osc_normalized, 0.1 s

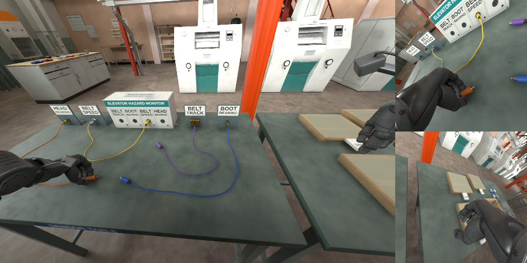R 467 -293 199, 1 2 -100, 84 -54 0, 26, tips 15 26 124, 21 67 125, 4 67 125, -12 68 122, -28 70 109. L 328 489 16, 4 -1 -100, -88 -47 -4, 17, tips 15 -29 125, 21 -61 126, 4 -60 126, -13 -61 122, -28 -62 110. Base. Head 14 29. Camera 160 22 421, 76 21 -61, 24 -97 -4

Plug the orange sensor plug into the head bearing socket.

[0.000, 0.000, 0.000, 0.000, 0.000, 0.000, 0.46, 0.000, 0.000, 0.000, 0.000, 0.000, 0.000, 0.000, 0.000, 0.000, 0.000, 0.000, 0.000, 0.000, 0.000, 0.000, 0.000, 0.000, 0.000, 0.000, 0.000, 0.000, 1.00, -0.005, -0.008, 0.001, 0.000, 0.008, 0.001, 0.000, 0.018, 0.001, 0.000, 0.009, 0.000, -0.001, 0.013, 0.000, 0.000, 0.000, 0.000, 0.000, 0.000]
